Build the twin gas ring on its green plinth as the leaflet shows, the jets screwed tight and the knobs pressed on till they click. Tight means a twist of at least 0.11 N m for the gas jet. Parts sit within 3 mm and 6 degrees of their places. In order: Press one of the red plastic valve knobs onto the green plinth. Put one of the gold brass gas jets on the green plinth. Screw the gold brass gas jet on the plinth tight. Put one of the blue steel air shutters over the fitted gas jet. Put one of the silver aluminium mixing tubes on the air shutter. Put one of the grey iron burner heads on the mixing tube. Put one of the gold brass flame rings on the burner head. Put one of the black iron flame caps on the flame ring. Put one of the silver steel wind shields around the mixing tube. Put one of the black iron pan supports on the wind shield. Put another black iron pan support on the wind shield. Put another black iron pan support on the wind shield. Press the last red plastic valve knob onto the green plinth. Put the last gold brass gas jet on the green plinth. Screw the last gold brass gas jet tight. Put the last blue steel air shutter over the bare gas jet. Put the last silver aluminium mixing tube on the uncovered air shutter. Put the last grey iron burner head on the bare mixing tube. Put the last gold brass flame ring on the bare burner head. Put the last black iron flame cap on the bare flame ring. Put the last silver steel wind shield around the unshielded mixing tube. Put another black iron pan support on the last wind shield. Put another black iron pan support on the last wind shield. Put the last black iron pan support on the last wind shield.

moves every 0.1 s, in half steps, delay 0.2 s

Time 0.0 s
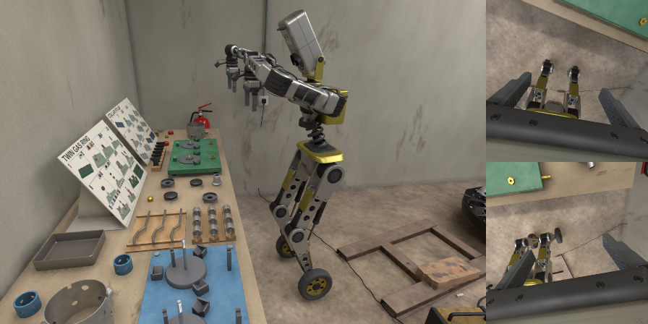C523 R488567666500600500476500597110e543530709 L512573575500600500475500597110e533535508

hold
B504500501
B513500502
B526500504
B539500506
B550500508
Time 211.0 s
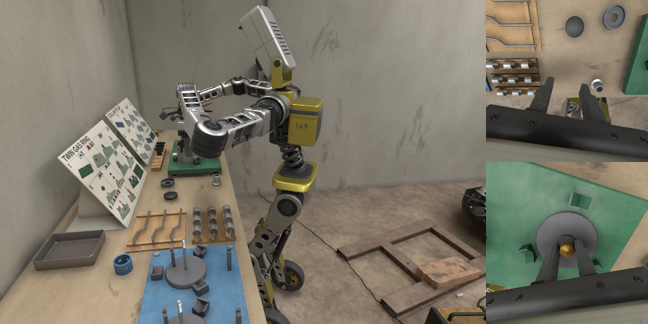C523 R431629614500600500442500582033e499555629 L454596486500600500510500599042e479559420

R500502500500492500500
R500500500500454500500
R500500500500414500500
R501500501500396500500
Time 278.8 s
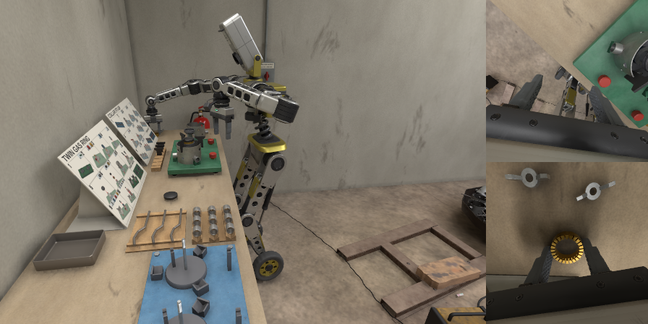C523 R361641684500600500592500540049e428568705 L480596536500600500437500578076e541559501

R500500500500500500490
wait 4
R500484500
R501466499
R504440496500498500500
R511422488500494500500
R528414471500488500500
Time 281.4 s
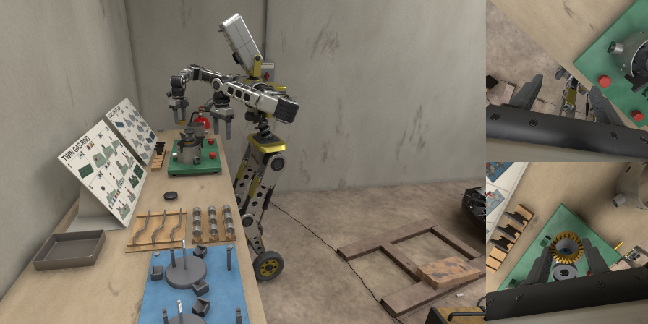C523 R419605626500600501547499588049e427546699 L480596536500600500437500578076e541559501

R548510452500490500500
R529516472
R512518487
R503512497
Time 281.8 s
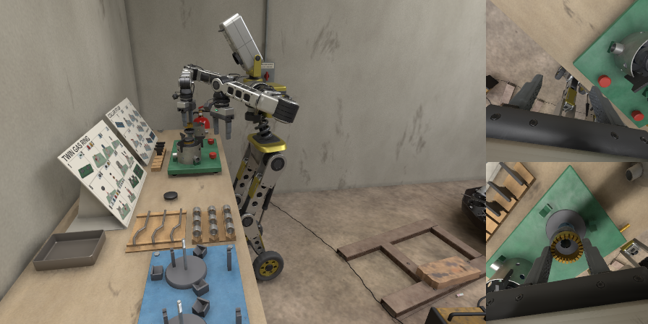C523 R431606614500600501538499593049e425545687 L480596536500600500437500578076e541559501

hold
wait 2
R500500500
R499502501
R499506501
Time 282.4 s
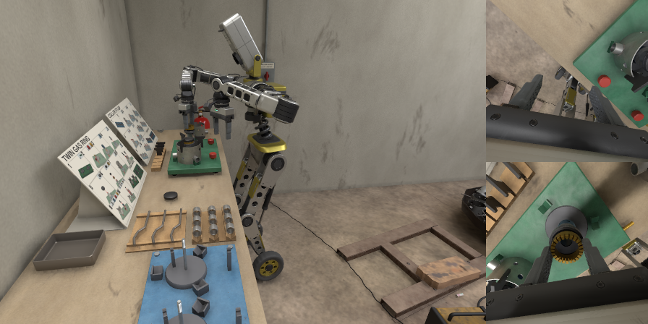C523 R431608614500600501538499593049e425546685 L480596536500600500437500578076e541559501

R500510500
R500512500
R500512500
R500510500
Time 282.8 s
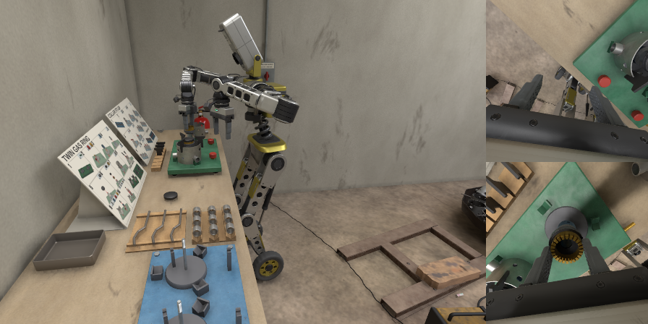C523 R431609614500600501538499593049e425547685 L480596536500600500437500578076e541559501

R500508500
hold
R500500500
hold
hold
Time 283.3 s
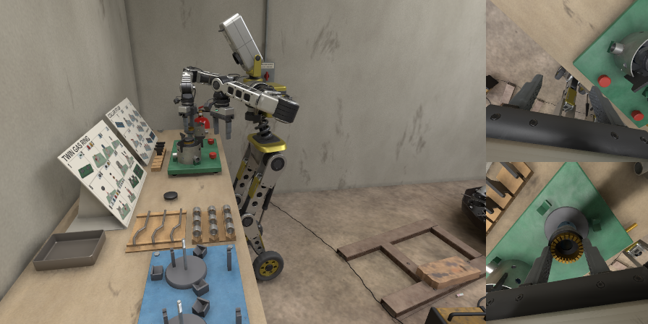C523 R431611614500600500538500593049e425548685 L480596536500600500437500578076e541559501

hold
hold
hold
R500500500500500500518
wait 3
R500496500 L497502497500500500494
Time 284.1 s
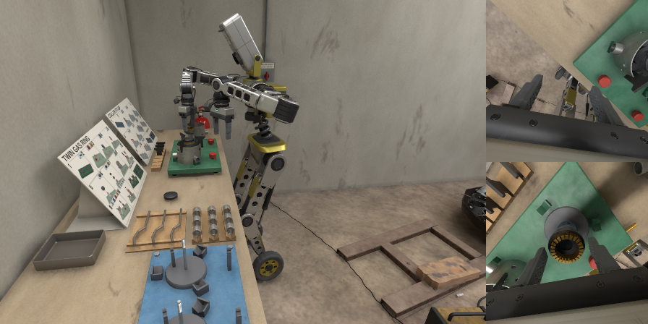C523 R431611614500600501538499593067e425548685 L480596536500600500437500578076e541559501

R500484500 L488506489
R499470504 L477512478500498500500
R501462525500498500500 L464518463500496500504
R503458552 L451526450500494500500
R502462579500496500500 L438530441500492500500
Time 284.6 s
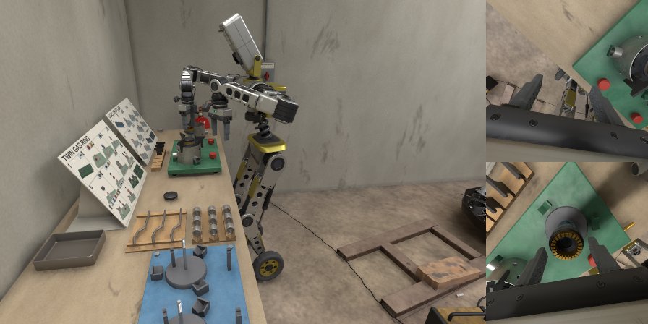C523 R431608614500600500538500593067e425546685 L478597534500600500437500577076e540559501

R503468596 L432534435499490501500
R503476602500496500500 L430534431499488501500
R504480603501494499500 L430534431499488501500
R504480603501494499500e548506601 L430536431499490501500
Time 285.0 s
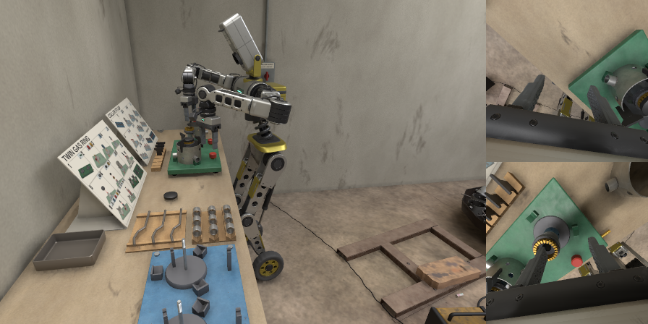C523 R432600629500600500536500593067e428544702 L465603522500600500432500574070e533560500

R503482605501494499500e556510597 L430538431499490501500
R504484606e565518597 L430538431499490501500
R504488606500496500500e572526587 L430540434499490501500
R504490603500494500500e577530581 L433544437499490501500
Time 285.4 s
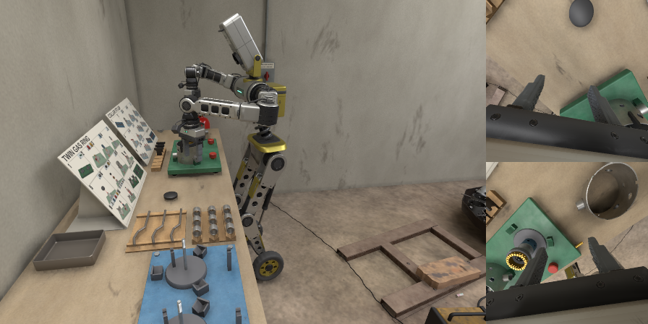C523 R433595652500600500532500595067e439546723 L451611507500600500427500568070e522562501

R503494596501494499500 L439546442499490501500
R502500582 L453544453499492501500
R502506565503498500500 L464540466499494501500
R501512545 L478534479
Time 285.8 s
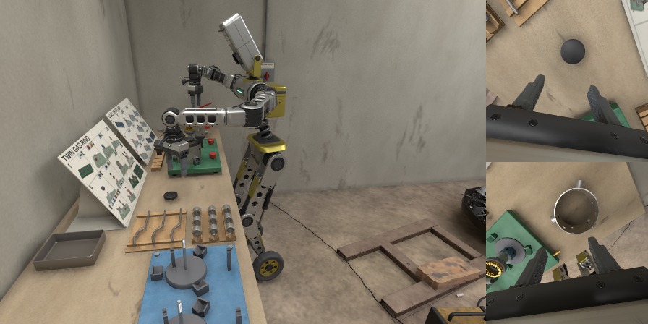C523 R434593673500600499528501596067e455552741 L437620494500600501422500562070e508565504

R501514525 L488526489
R502510513 L497516494
L499504499
R500500500500500500500
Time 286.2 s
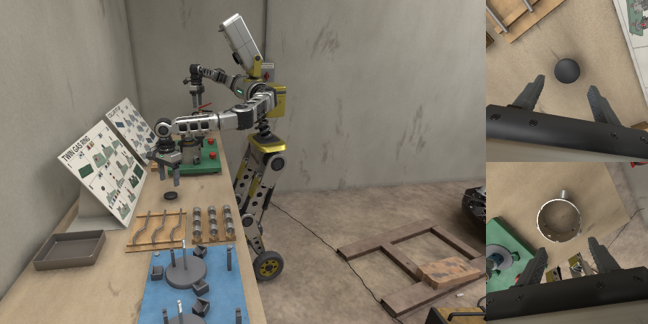C523 R434595684500600500527500596067e464556747 L432628488500600500420500560070e501567507

hold
hold
L500502500
L500514500
L500528500
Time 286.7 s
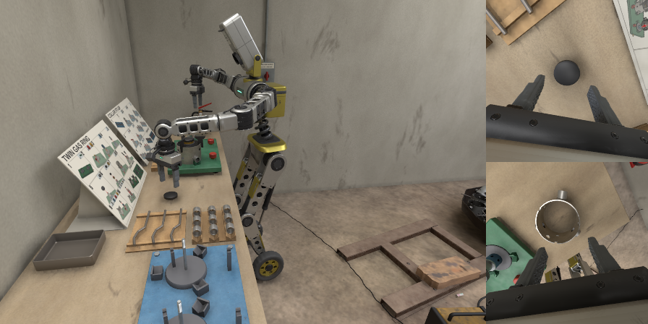C523 R434595684500600500527500596067e464557747 L431628488500600500420500560070e501568507

L500542500
L500548500
L497544500500498500500
L499536499
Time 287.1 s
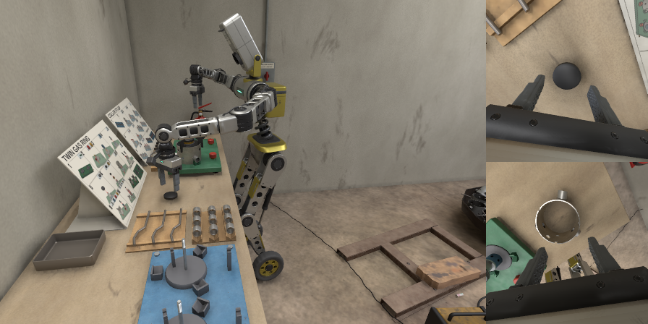C523 R434595684500600500527500596067e464557747 L431634488500600500420500560070e501570507

L500526500
L500518500
L500510500500502500500
hold
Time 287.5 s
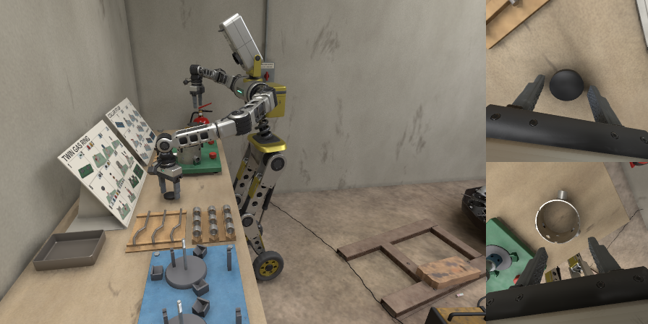C523 R434595684500600500527500596067e464557747 L431641488500600500420500560070e499573508

hold
L501500501500500500460
L500500500500500500460
L500500500500500500460
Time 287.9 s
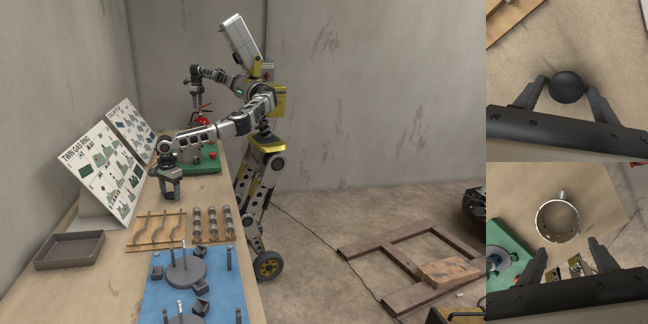C523 R434595684500600500527500596067e464557747 L431643488500600500420500560070e499574509

L500500500500500500490
L500500500500500500490
L500500500500500500490
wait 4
L500484500e503486497
L500464500
L500436500
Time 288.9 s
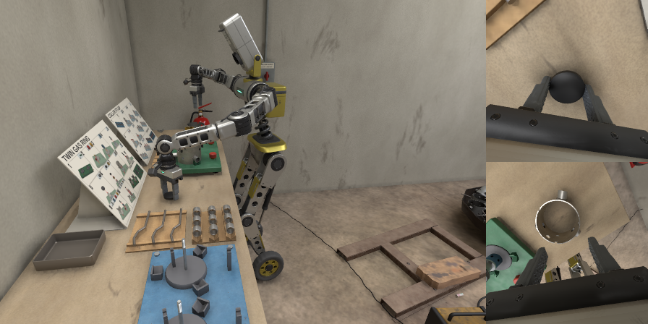C523 R434595684500600500527500596067e464557747 L431643488500600500420500560053e499574509

L499414504
L500398511
L499392524
L500394541
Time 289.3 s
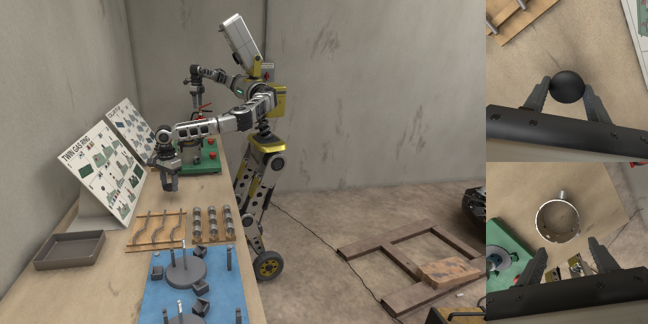C523 R434595684500600500527500596067e464557747 L431631488500600500420500560053e501568507

L500404558
L501422578
L500440596
L500462608
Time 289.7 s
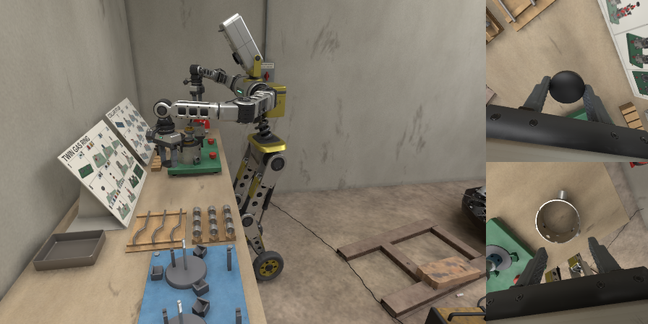C523 R434595684500600500527500596067e464557747 L431609497500600500420500560053e503560506

L499478612
L499490615e476490511
L499496615e475492512
L499500617e464496518
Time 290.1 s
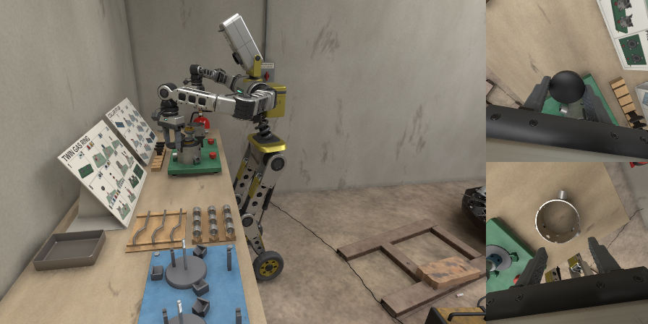C523 R434595684500600500527500596067e464557747 L431600518500600500420500560053e502557506

L500502616e461496521
L500500616
L500500613
L499500615
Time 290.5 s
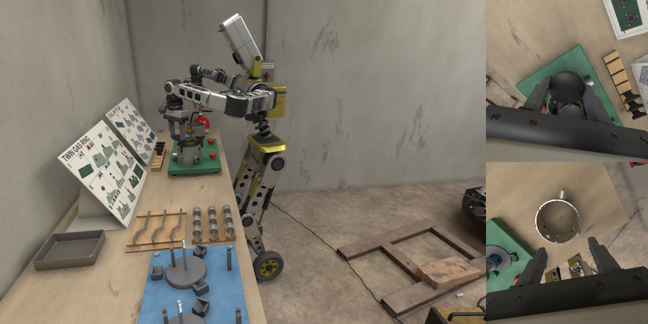C523 R434595684500600500527500596067e464557747 L431599543500600500420500560053e494556510

L499500615
L500500616
L502500615
L500502613
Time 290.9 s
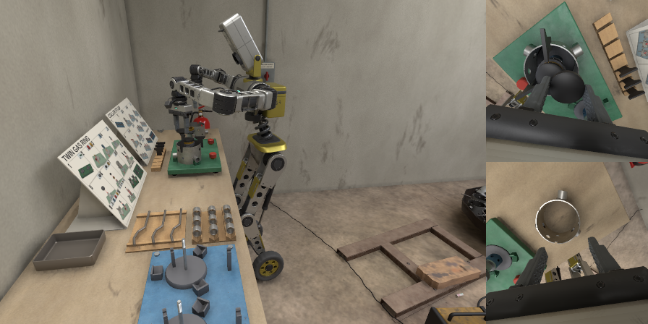C523 R434595684500600500527500596067e464557747 L431600568500600500420500560053e483555518

L499502612
L499506609
L500510605
L501516586
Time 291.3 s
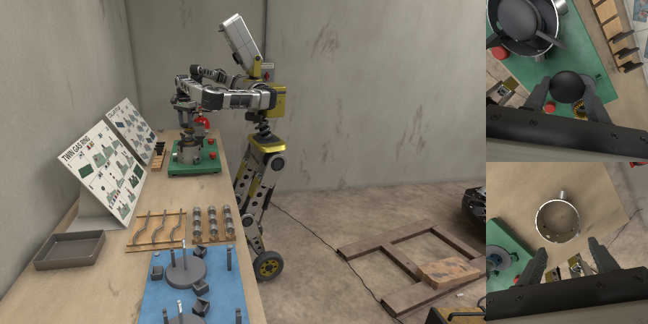C523 R434595684500600500527500596067e464557747 L432600593500600500420500560053e470554532

L500520566e476500552
L500522538
L500518517
L502512504
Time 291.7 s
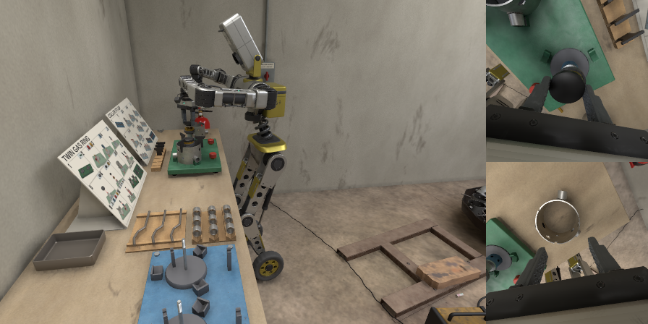C523 R434595684500600500527500596067e464557747 L432604612500600500420500560053e462555547

hold
hold
hold
L499498499
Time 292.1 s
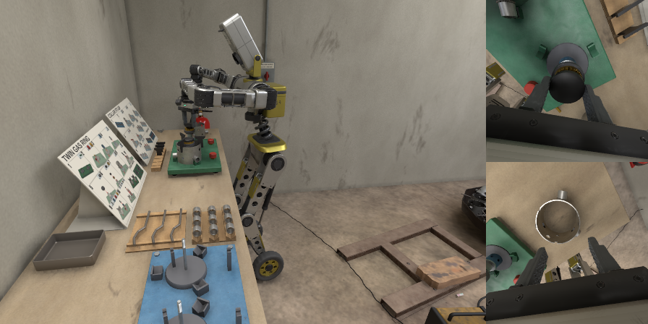C523 R434595684500600500527500596067e464557747 L432607614500600500420500560053e462556548

L497500497
L497502497
L499508499
L500510500
L501510501
